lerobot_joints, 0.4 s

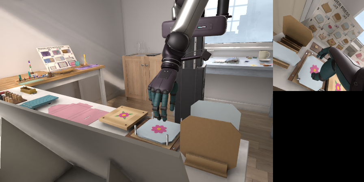R joints -33 69 -27 114 -7 -33 44, 501 43 92, 0 0 -100, 99 -12 0, 59, tips 15 8 124, 23 81 125, 6 84 125, -10 40 66, -21 39 60. Torso joints 857. Base. Camera 974 199 331, -83 -46 -31, -46 88 -6
{"j1.pos": -33.5, "j2.pos": 69.2, "j3.pos": -27.0, "j4.pos": 114.2, "j5.pos": -6.9, "j6.pos": -32.7, "j7.pos": 44.0, "grip.pos": 62, "thumb_x.pos": 15.1, "thumb_y.pos": 8.1, "thumb_z.pos": 124.2, "index_x.pos": 23.4, "index_y.pos": 81.2, "index_z.pos": 125.3, "middle_x.pos": 6.0, "middle_y.pos": 83.7, "middle_z.pos": 125.2, "ring_x.pos": -9.8, "ring_y.pos": 40.0, "ring_z.pos": 66.0, "little_x.pos": -21.4, "little_y.pos": 39.1, "little_z.pos": 59.6, "t1.pos": 857.4, "forward.pos": 0.0, "left.pos": 0.0, "turn_left.pos": 0.0}

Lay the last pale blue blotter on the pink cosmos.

{"j1.pos": -37.4, "j2.pos": 64.4, "j3.pos": -27.1, "j4.pos": 116.7, "j5.pos": -5.6, "j6.pos": -29.9, "j7.pos": 43.3, "grip.pos": 26, "thumb_x.pos": 15.1, "thumb_y.pos": 25.6, "thumb_z.pos": 124.2, "index_x.pos": 23.4, "index_y.pos": 62.1, "index_z.pos": 125.3, "middle_x.pos": 6.0, "middle_y.pos": 64.5, "middle_z.pos": 125.2, "ring_x.pos": -9.8, "ring_y.pos": 39.9, "ring_z.pos": 66.0, "little_x.pos": -21.2, "little_y.pos": 39.1, "little_z.pos": 59.7, "t1.pos": 857.4, "forward.pos": 0.0, "left.pos": 0.2, "turn_left.pos": 0.0}
